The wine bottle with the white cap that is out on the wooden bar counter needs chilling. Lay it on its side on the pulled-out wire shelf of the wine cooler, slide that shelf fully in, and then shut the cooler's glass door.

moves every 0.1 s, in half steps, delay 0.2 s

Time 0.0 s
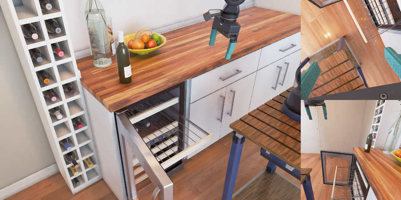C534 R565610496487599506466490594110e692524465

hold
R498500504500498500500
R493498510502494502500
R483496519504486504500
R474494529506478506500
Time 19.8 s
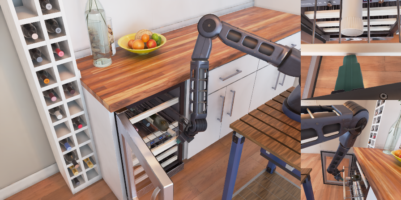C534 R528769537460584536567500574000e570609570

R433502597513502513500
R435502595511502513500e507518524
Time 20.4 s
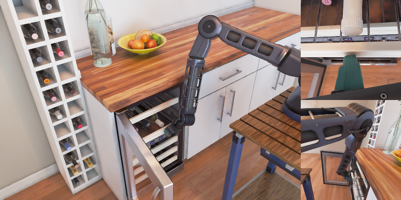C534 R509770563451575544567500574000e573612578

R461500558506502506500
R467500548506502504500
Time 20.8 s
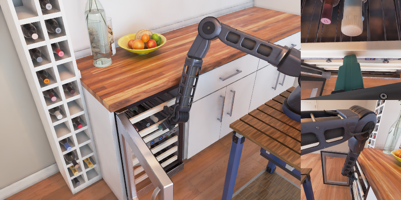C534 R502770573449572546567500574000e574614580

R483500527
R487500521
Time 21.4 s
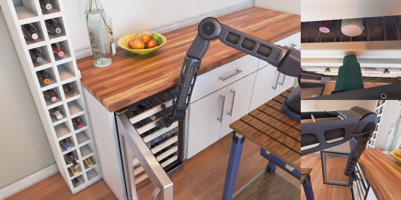C534 R499770578448572547567500574000e574614580

R502496500
R507490490
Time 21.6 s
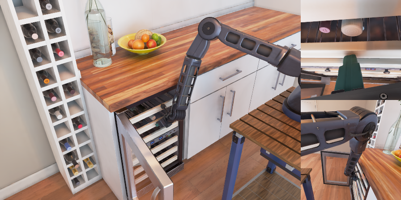C534 R499770578448572547567500574000e574615580

R520478471
R529470449e501472486
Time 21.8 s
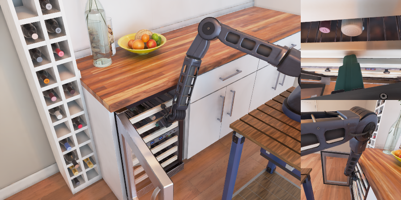C534 R499769577448571547567500574000e574614580

R534460430498500498500e501462478
R530454418e500454468
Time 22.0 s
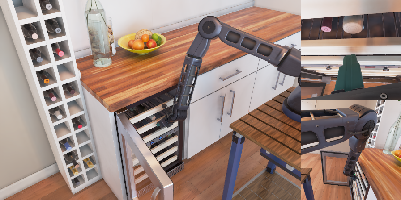C534 R502766573448571547567500574000e574611579

R521446407498496496500e496446456
R509442400498494496500
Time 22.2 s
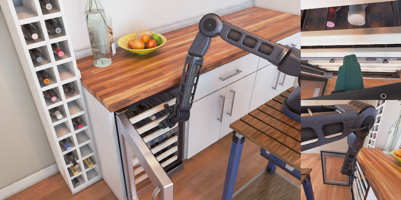C534 R504763568448572547567500574000e574609578

R500436396498492496500
R492434391496492496500
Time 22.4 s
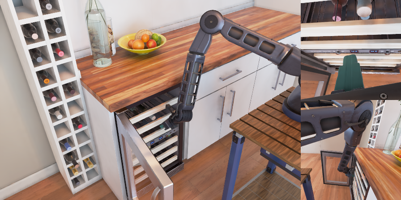C534 R506758559448572546566500575000e574605574

R490432391496492496500
R488432393496492496500
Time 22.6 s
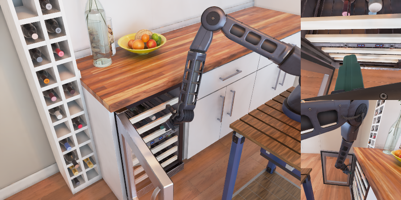C534 R506750546448574543563500577000e573596565

R488432391498492496500e503448440
R488434391498492496500e505452444
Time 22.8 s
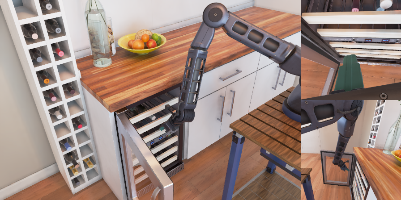C534 R504744536448575541561500579000e574590559

R488434389496492496500
R488432391496492496500
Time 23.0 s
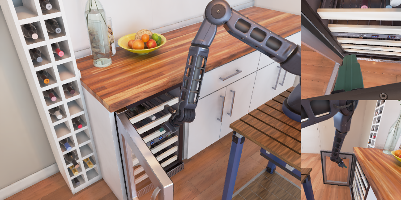C534 R503738525448576539559499581000e574586554

R488432391498490496500
R488432391498490496500
